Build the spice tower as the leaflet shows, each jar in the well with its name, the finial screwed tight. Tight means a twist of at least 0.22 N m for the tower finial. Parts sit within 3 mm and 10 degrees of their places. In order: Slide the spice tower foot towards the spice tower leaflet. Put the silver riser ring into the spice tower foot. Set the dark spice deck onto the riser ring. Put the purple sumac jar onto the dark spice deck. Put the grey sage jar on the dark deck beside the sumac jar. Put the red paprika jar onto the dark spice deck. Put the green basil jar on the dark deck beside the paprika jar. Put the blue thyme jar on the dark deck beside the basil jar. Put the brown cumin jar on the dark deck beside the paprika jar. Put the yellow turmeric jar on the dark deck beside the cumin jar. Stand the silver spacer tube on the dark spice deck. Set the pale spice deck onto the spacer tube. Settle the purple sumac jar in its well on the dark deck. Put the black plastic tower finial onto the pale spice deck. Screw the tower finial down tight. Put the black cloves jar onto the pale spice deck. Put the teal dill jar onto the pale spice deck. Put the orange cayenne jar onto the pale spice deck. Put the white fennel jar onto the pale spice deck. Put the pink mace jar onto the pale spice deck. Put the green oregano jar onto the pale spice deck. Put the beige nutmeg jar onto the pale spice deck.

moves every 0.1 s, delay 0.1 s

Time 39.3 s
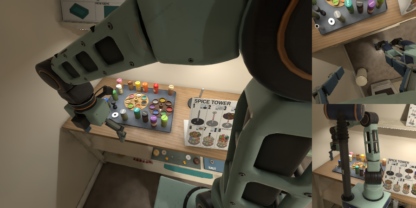C547 R450606307500600500597500474138e526505275 E515548

hold
B500501500
B500504501
B500509502
B500514502
B500518503
B500521503
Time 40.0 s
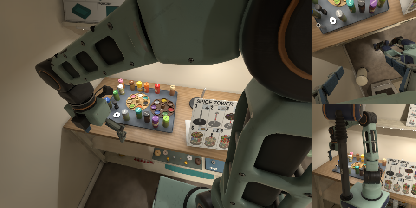C547 R450606307500600500597500474138e526505275 E515548

B500524504
B500527505
B501531505
B501533505
B500535506
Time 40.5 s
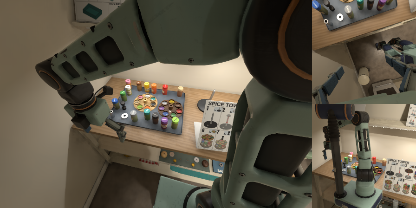C547 R450606307500600500597500474138e526505275 E515548

B500536506
B500537506
B500537507
B500537507
B500536506
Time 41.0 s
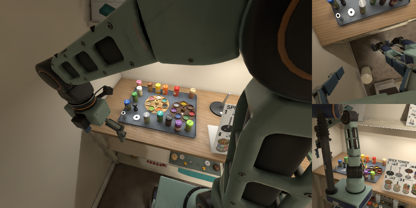C547 R450606307500600500597500474138e526505275 E515548

B500535505
B500533505
B500531506
B500528505
B501525504
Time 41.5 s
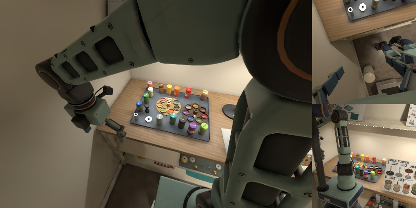C547 R450606307500600500597500474138e526505275 E515548

B501522504
B500517503
B500513502
B500510502
B500506501
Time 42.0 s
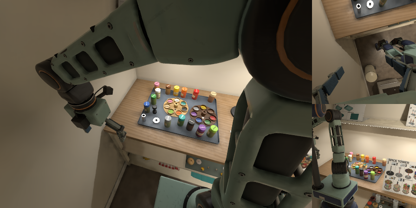C547 R450606307500600500597500474138e526505275 E515548

hold
hold
E499500
E484498
E455494
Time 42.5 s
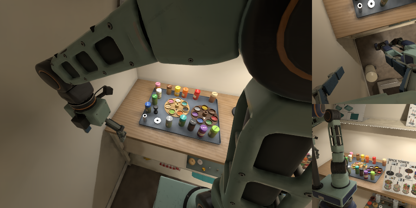C547 R450606307500600500597500474138e526505275 E515548

E422489
E398486
E392485
E407487
E438491
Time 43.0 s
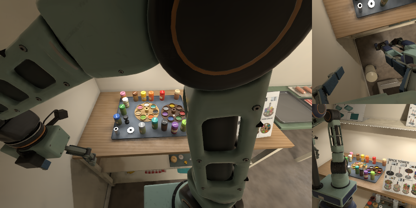C544 R425607281500600500599500514138e507506281 E492544

hold
hold
hold
hold
hold
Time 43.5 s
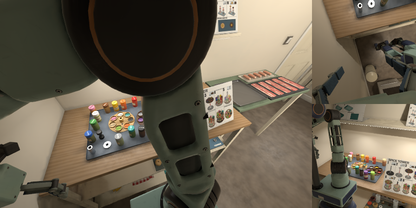C543 R416607264500600500594500534138e496507281 E480543

hold
R506501509499498499460
R514501520497495499460
R522502532495491498460
R527503539494488497460
R530504543493486496460
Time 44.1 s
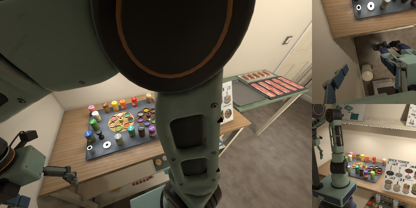C543 R423608274502600495590500544107e501505281 E480543

R531503544492485495460
R530503543492484494460
R528503540493484493470
R526503539494484493500
R526503537494484493500
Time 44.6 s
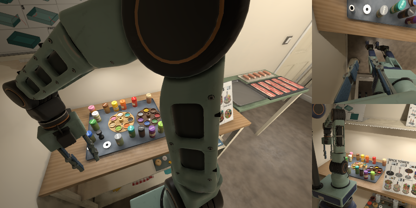C543 R439610297515597482574501568040e506505287 E480543

R526503536495484492500
R525503536495483492500
R524503536495483491500
R525503536496484491500e495513528
R524503535497484491500
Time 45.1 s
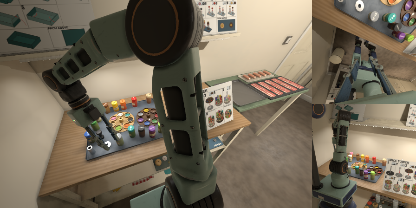C543 R453611317535592479549501587040e503510301 E480543

R525502535497484491500
R524502536497484491500
R525503536498484491500
R525503537499484490500
R526503538500483490500
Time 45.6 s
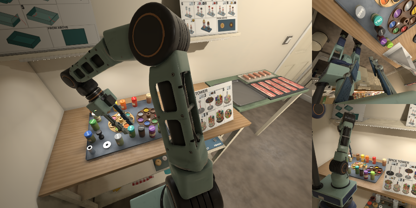C543 R467613337554583487521501598040e502516312 E480543

R526503539500483490500
R527502541500484490500
R529503544501484491500
R530503545502484491500e506505510
R531503545502485491500
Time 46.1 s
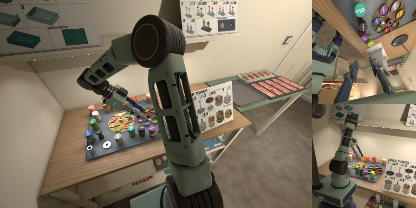C543 R482614360569572506491501600040e501521319 E480543

R530503546502487493500
R530504546502491496500
R531504546502495498500
R530504546
R530504546501498500500
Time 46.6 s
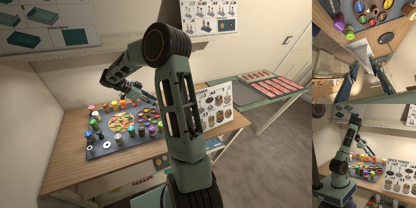C543 R499616385574565518475501597040e505524325 E480543

R530504546e514512516
R530504546
R530505546
R530504546
R530504546
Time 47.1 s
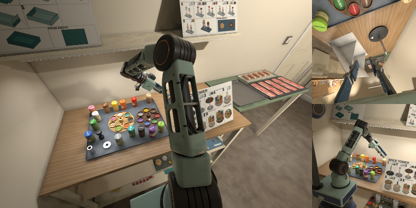C543 R516618411574565519474501597040e512532335 E480543

R530505546
R530506547
R529506547e508531521
R528506545e507533520
R526506541e503533518
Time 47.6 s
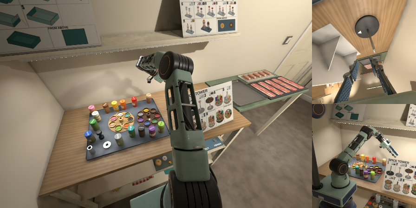C543 R533621436574565519475501597040e516547346 E480543

R522506535
R517507528
R508507516
R502507507
R499504503
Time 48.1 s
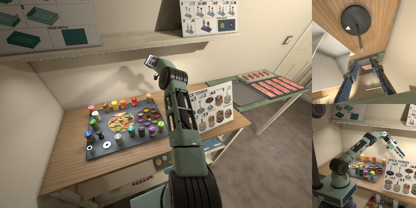C543 R543625449574565519474501597040e516563353 E480543

R499502501
hold
R500500500
hold
hold
R499509500
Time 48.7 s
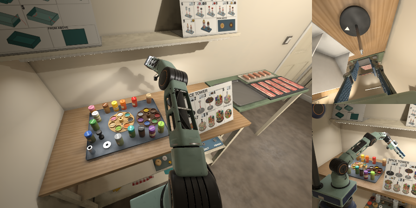C543 R543626450574565520474500596040e516564353 E480543

R498518499
R499527500
R499531500
R499534500
R499533500
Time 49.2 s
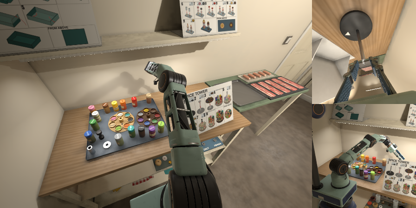C543 R542637450574565520474500597040e515568355 E480543

R500532500
R500532500500500500500
R500528500
R500522500e502516503
R500514500
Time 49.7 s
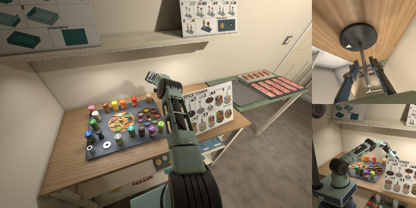C543 R542654450574564520474500597040e514579357 E480543

R501510500
R500504500
hold
hold
hold
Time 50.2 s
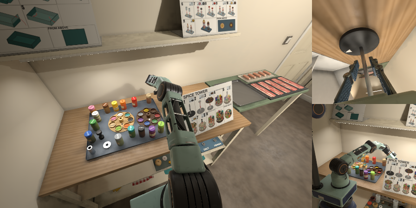C543 R542659450574564520474500597040e514582357 E480543

R500500500500500500460
hold
hold
hold
hold
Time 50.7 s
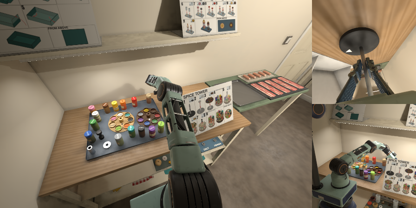C543 R542659450574564520474500596013e514582357 E480543

hold
R500500498
R497499494
R494498488
R489498479
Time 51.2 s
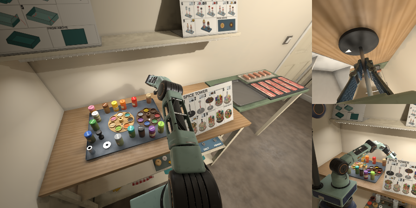C543 R542659449574564521473499596012e514581357 E480543

R486498474
R484498472
R483498470
R483498472
R485498475
